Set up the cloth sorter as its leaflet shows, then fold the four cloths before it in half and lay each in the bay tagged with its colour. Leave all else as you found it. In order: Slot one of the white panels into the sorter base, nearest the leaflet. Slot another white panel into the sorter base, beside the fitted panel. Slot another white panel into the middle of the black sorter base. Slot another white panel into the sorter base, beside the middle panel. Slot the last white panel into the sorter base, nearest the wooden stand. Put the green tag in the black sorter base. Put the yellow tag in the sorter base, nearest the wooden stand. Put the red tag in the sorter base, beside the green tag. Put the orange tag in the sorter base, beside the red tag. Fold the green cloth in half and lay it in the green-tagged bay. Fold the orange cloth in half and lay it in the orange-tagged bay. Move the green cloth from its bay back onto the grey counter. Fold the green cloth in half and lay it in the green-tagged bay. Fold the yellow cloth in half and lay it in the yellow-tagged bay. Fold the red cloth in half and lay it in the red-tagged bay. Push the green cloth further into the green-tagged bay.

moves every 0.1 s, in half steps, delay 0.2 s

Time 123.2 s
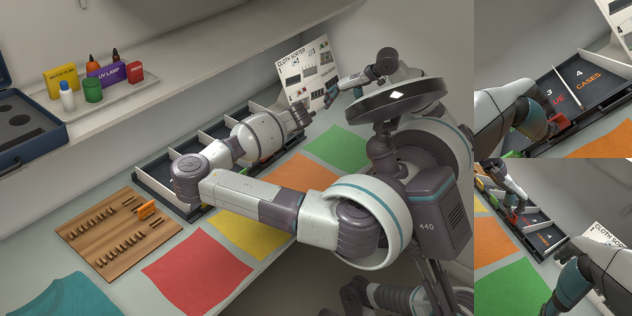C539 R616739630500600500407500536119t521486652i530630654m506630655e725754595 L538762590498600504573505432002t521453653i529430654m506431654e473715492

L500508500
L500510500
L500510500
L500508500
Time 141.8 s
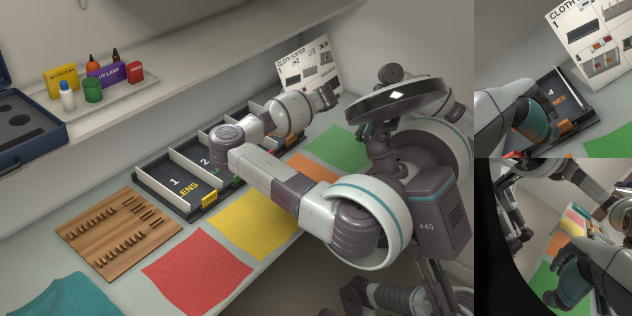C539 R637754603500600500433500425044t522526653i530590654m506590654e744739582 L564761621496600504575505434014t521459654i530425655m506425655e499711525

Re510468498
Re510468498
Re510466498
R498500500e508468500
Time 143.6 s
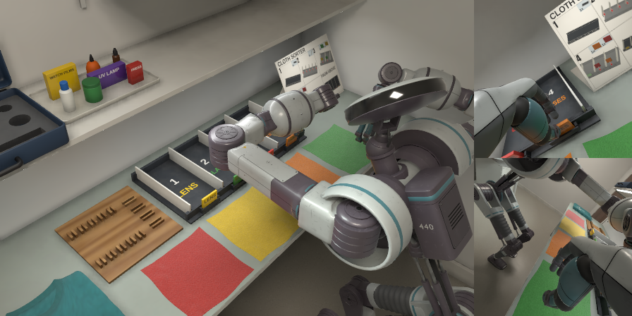C539 R637754603500600500434500425044t522526653i530590654m506590654e750717582 L564761621496600504575505434014t521459654i530425655m506425655e499711526

R500510500e502494498 L522496506498522500500t500511500i500489500m500489500
R500512500e502496498 L528494508498528498500t500510500i500490500m500490500
R500516500498500502500e500500498 L532496510498532498500
R500516500 L532494512498534498500
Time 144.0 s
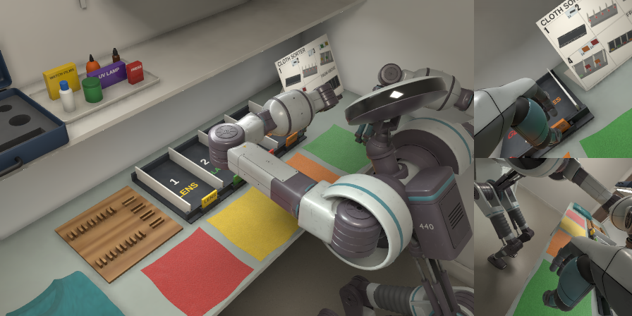C539 R637756603500600500434501425044t522526653i530590654m506590654e751716581 L567760622496600503566505425031t521468654i530416655m506416655e499710525

R500516500 L534494512498536498500
R500516500 L534494510498536498500e498500498
R500516500 L534494510500534498500e500496500
R500516500 L532496512500534496500e500500500
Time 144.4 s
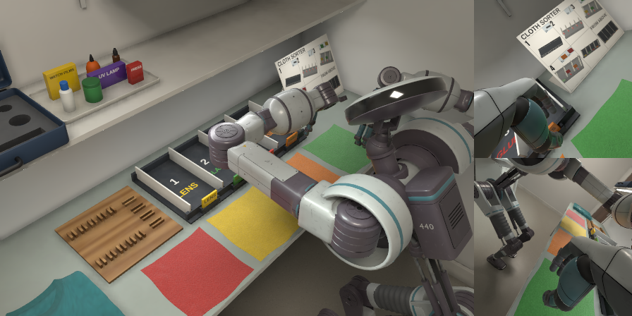C539 R637759603500600499434499425044t522526653i530590654m506590654e751716581 L574759624498600502546503411044t521474654i530410655m506410655e498709525

R500516500 L532502512498536496500e498506498
R500516500 L530504512498536498500e500508500
R500516500 L530506512500534498500e500508500
R500514500 L530510512500534498500
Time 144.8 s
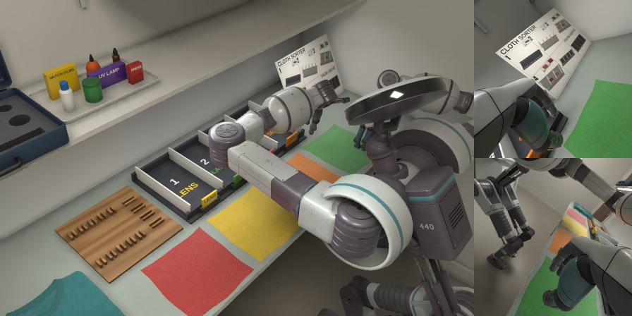C539 R637763603500600499434499425044t522526653i530590654m506590654e751716581 L581759627499600501522501402044t521474654i530410655m506410655e499709526

R500514500 L530514512500536498500
R500516500 L528518512500536498500
R500516500 L526522512502534498500
R500516500 L526526512502534498500
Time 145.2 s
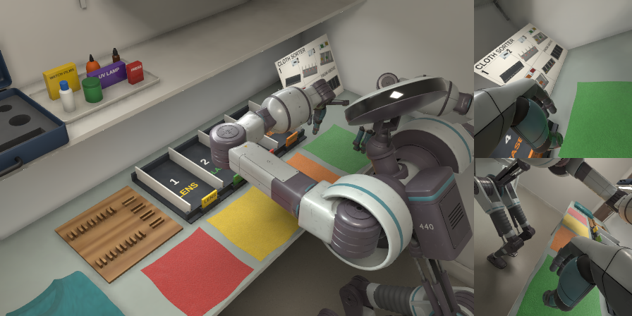C539 R637766603500600499434499425044t522526653i530590654m506590654e751717580 L588761629499600500496500400044t521474654i530410655m506410655e500711527

R500516500 L526526512500534498500e508518504
R500516500500500502500 L526526514500534498500e510516506
R500516500 L526526512502534498500e512518508
R500516500 L526528512502536498500
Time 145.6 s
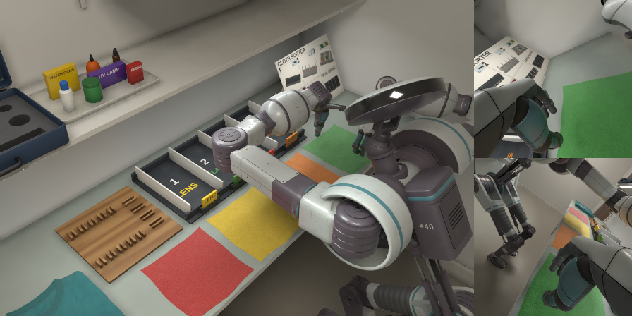C539 R637769603500600499434499425044t522526653i530590654m506590654e751717580 L593766632500600501470501404044t521474654i530410655m506410655e502715528

R500514500 L524526512502534498500
R500514498498500500500 L522524512500530498500
R500512498 L520520510500526498500
R500508500 L516514506500520500500
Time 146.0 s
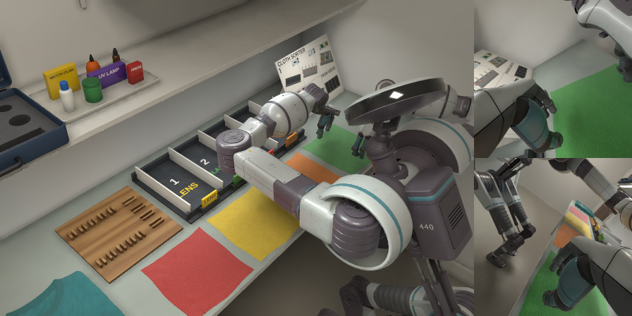C539 R637773603499600499434499425044t522526653i530590654m506590654e752717580 L599771635501600502447502415044t521474654i530410655m506410655e505719530

R500506500 L510510504500514500500
hold
hold
R500500500 L500500500
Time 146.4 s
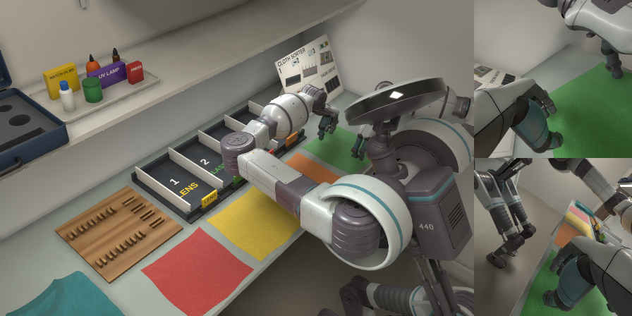C539 R637775603499600498434498425044t522526653i530590654m506590654e752717580 L602775637501600501434502425044t521474654i530410655m506410655e509723532

hold
R500502500
R498508498e500490502 L502508500
R496516496 L504514500
R498520496 L502518500
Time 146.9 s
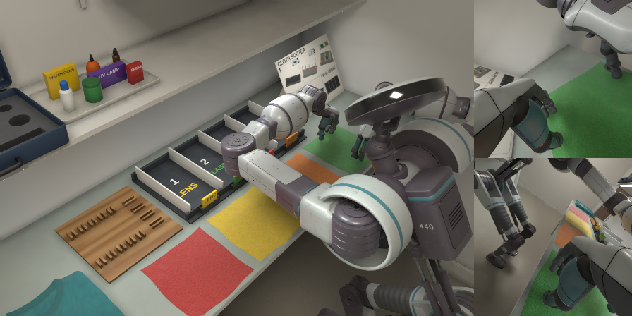C539 R637775603499600498434498425044t522526653i530590654m506590654e752717580 L602775637501600501434502425044t521474654i530410655m506410655e509723532

R500518500 L500516500
R500512502 L500512500
R500516500 L500512500
R500518500 L500514500t501501500
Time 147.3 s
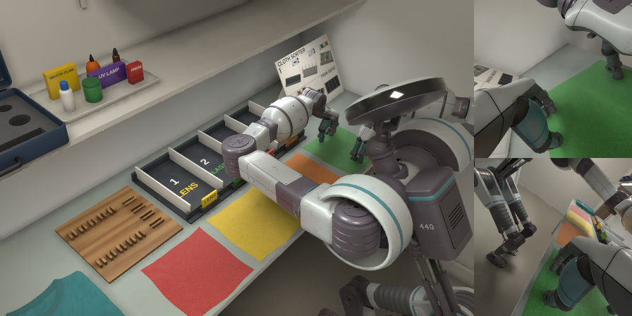C539 R637778603499600499434499425044t522526653i530590654m506590654e751716581 L603778637501600501434502425044t521474653i530410655m506410655e509725532

R500518502 L500516502
L500516502t502502500
Ri501500501
Lt503502500
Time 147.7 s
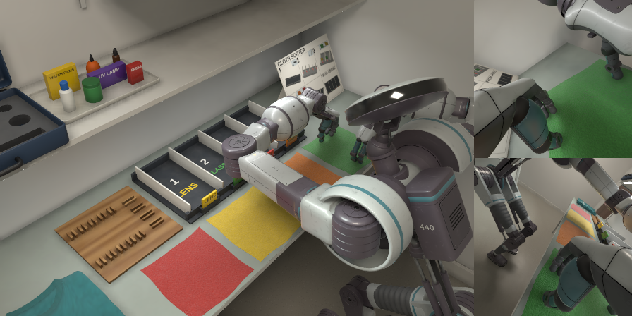C539 R637778602500600500434500425044t521525653i529590654m506590654e751716581 L603778636501600501434501425043t520474653i530410655m506410655e510725532

Rt500501500
hold
R502514502500500500500i500501500 L500510502t503502501
R502508502 L500506502500500500500
R502506502500500500500t499502500 Lt504502501
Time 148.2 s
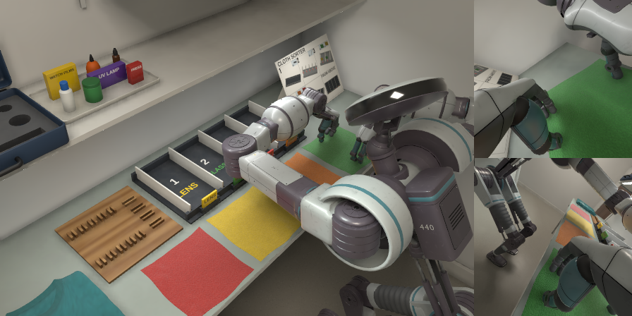C539 R636778602500600500434499425044t522525653i530589655m506590654e751716581 L603778636501600501434501425044t520474652i530410655m506410655e510725532

Ri500501501 Lt503502501
hold
hold
hold
Rt500501500i500498500m500499500 Lt502499501i500502500m500502500
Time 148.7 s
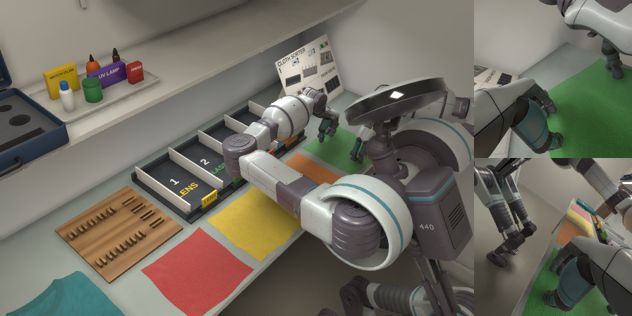C539 R637778602500600499434499425043t521527653i530590655m506590654e751716580 L603778637500600501434501425044t521474653i530410655m506410655e510725533

Rt501505500i500494500m500495500 Lt501495500i500505500m500505500
Lt500495500m500505500
Ri500493499m500495500 Lt500494500i500505500m500505500
Rt500504500i500498499m500495500 Lt500494500i500505500m500505500
R502508504m500495500 Lt501494500i500505500m500505500
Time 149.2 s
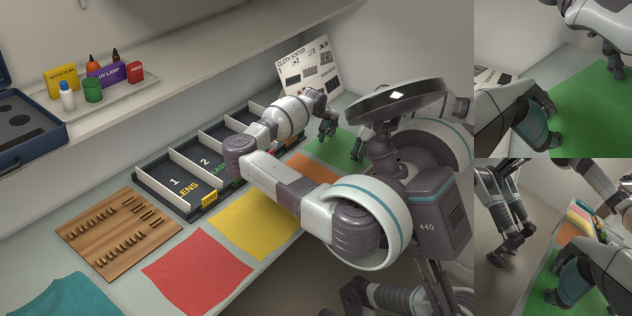C539 R636778602499600499434499425035t521531653i530588655m506586654e751716580 L603778636500600501434501425038t521473654i530414655m506414655e510724532

Rt500504500m500495500 Lt501499499i500505500m500505500
Rt500503500m500495500 Li500505500m500505500
Rt500504500m500495500 Li500505500m500505500
Rt500504500i500501500m500495500 Lt501498500i500505500m500506500
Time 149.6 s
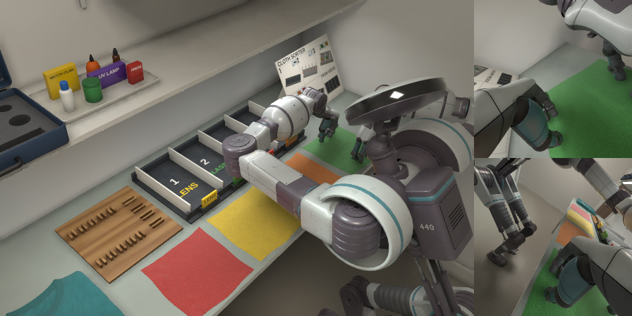C539 R637778602500600500434500425029t522534653i530587654m506580654e751716580 L603778636500600501434500425032t520472654i530420655m506420655e510724533

R500506502500500500500t500505500m500495500 Li500505500m500506500
Rt500506500m500495500 Li500505500m500506500
Rm500495500 Li500506500m500506500
Rt500507499m500495500 Li500506500m500506500
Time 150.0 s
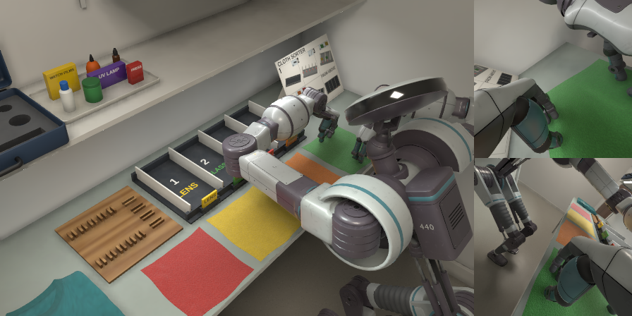C539 R637778603500600500434501425025t522535654i530588654m506574654e751716581 L603778637500600501434501425026t520473653i530426655m506427655e510724533

Rt500508499m500495500 Li500506500m500506500
Rm500495500 Li500506500m500507500
Rt499508499m500495500 Li500506500m500502499
Rt499509499m500495500 Lt500494499i500503499m500503498
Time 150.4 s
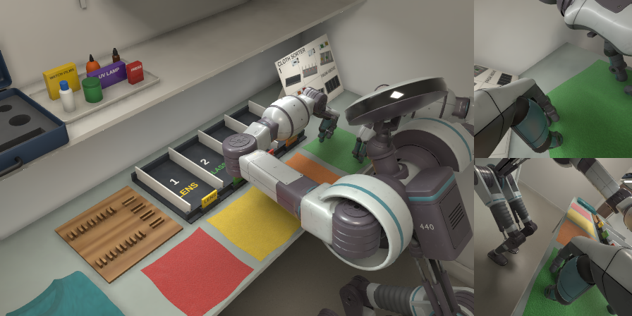C539 R637778603501600501434501425021t522536654i530588654m506568655e751716581 L603778637500600501434501425020t521473654i530433655m506432656e510724533

Rt500509499m500495500 Lt501485497i499508496m501506497
Rt500510499 Lt502476495i499512495m501508497
R498508500t500511498 Lt503471492i499512494m501509496
Rt500512498 Lt502476493i500508496m500507497
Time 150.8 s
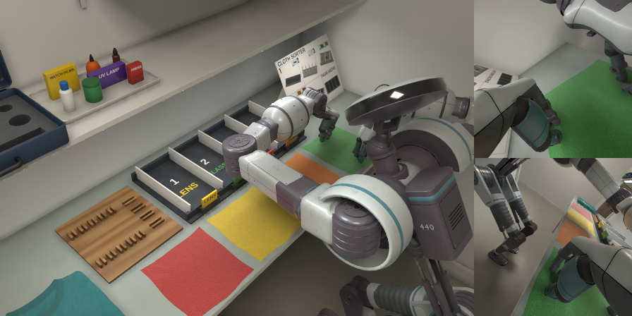C539 R637778603501600501434501425016t522538655i530588654m506562655e751716581 L603778636500600501434501425003t521465652i529445652m506438653e510725532

Rt499513498 Lt503478493i500509496m500505499
Lt501501502i502493503m499494504
Rt500512498 Lt501498501m499494504
Rt500512498 Lt501495501
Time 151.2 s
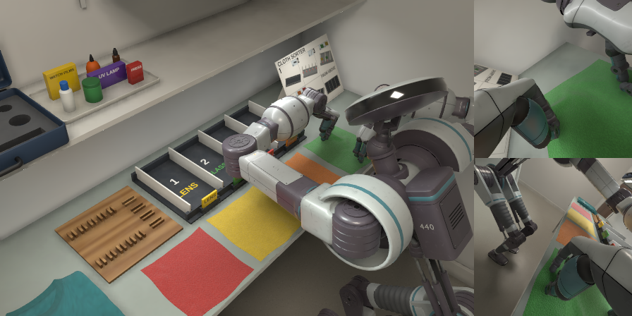C539 R637777603501600501434501425013t522541655i530588654m506561655e751716581 L603778636500600501434501425000t520459652i527446652m506446651e510725532

Rt500512498i500499500m500499500 Lt501494501m500499501
R500502502500500500500t501520494i500492499m500496498 L500502502t501496500
Rt502528489i500486497m500493496 Lt501488497i499506498m501503499
Rt503527488i500484496m501492495 Lt502478493i499512495m501506497
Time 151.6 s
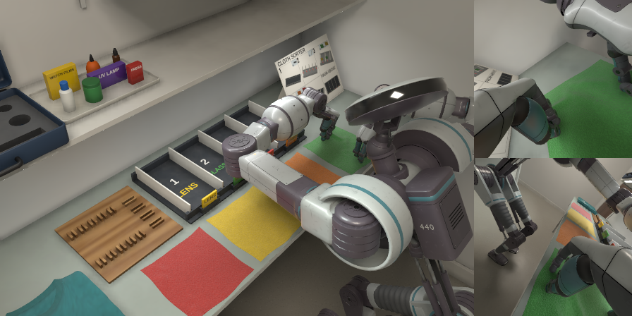C539 R637777603501600501434501425007t521546655i530587654m506560655e751716581 L603778636500600501434501425000t521458654i530440654m506440654e510725532

Lt503473489i499517492m501508495
Rt501513494m501496498 Li499516493m500506496
Rt500510496i500493498m500501499
Rt499502498i500498499m500504500 Lt504477491
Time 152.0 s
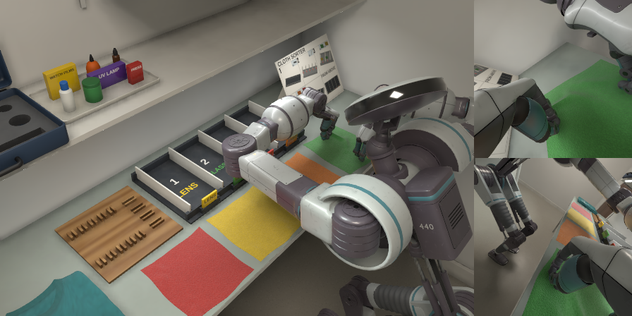C539 R637778603501600501434501425000t524565649i530579653m507555652e751716581 L603778637500600501434501425000t520452653i529441654m507443653e510725532

Rt498495501i500503501m499506501
Rt498488503i500506502m499506503
Lm501504498
Rt497487504i500503501m500504503
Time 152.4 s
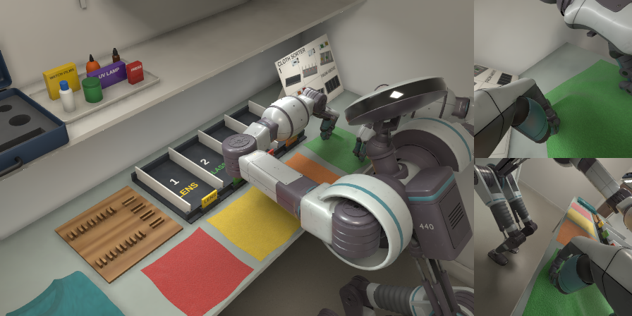C539 R637778603501600501434501425000t524564648i530581653m506558651e751716581 L603778637501600501434501425000t520452652i529441654m506444652e510725532

Rt498494503i500498500m500499501
Ri500496500
Rt499501501i500496500
Rt500504500i500495500
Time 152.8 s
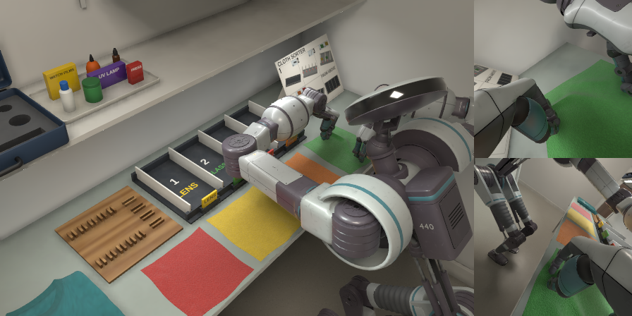C539 R637778603501600501434501425000t522552653i530583655m506562655e751716581 L603778637501600501434501425000t520452652i529441654m506443652e510725532

R500500500i500495500
Ri500495500
Ri500494500
Ri500494500
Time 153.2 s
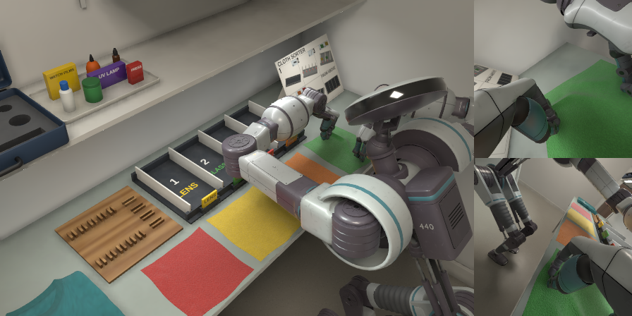C539 R637778603501600501434501425000t522554654i530577655m506562655e751716581 L603778637501600501434501425000t520452652i529441654m506443652e510725532

Ri500494500
Ri500494500
Ri500494500
Ri500493499
